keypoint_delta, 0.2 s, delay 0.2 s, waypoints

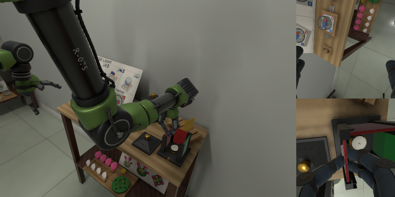R 124 527 572, 11 99 -8, 82 -13 -56, 0, tips 0 -8 145, 12 8 146, -12 7 146. L -446 429 653, 21 86 45, -37 50 -78, 126, tips 0 75 145, 12 -74 147, -12 -74 147. Camera 1457, 3 52 85, 100 -6 0

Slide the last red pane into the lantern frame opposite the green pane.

R500496499500500501500500501t500498500i500502500m500502500 L501500500
